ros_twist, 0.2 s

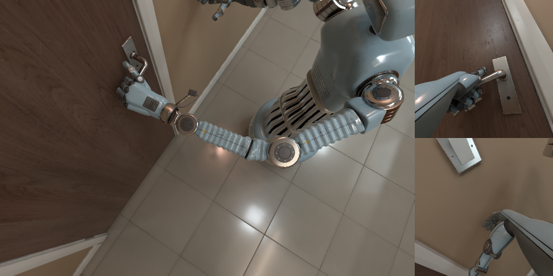R 529 -247 1042, 86 28 -42, 18 -95 -26, 108, tips 16 23 126, 25 155 127, 7 155 127, -11 156 122, -28 156 103. L 828 -74 963, 30 -74 -60, -71 25 -66, 0, tips 66 -133 67, 24 -73 62, 5 -70 61, -13 -70 70, -31 -69 54. Camera 690 351 1624, -10 -27 -96, -97 22 4

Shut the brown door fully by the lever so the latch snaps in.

right_twist: {linear: {x: 0.000, y: -0.003, z: 0.000}, angular: {x: 0.00, y: 0.00, z: -0.01}}
right_gripper: {position: 0.108}
right_thumb: {thumb_x: 0.000, thumb_y: 0.000, thumb_z: 0.000}
right_index: {index_x: 0.000, index_y: 0.000, index_z: 0.000}
right_middle: {middle_x: 0.000, middle_y: 0.000, middle_z: 0.000}
right_ring: {ring_x: 0.000, ring_y: 0.000, ring_z: 0.000}
right_little: {little_x: 0.000, little_y: 0.000, little_z: 0.000}
left_twist: {linear: {x: 0.027, y: 0.028, z: 0.052}, angular: {x: 0.51, y: -0.47, z: 0.00}}
left_gripper: {position: 0.000}
left_thumb: {thumb_x: 0.000, thumb_y: 0.000, thumb_z: 0.000}
left_index: {index_x: -0.001, index_y: 0.005, index_z: -0.005}
left_middle: {middle_x: 0.000, middle_y: 0.004, middle_z: -0.005}
left_ring: {ring_x: 0.000, ring_y: 0.000, ring_z: -0.006}
left_little: {little_x: 0.000, little_y: 0.000, little_z: 0.000}
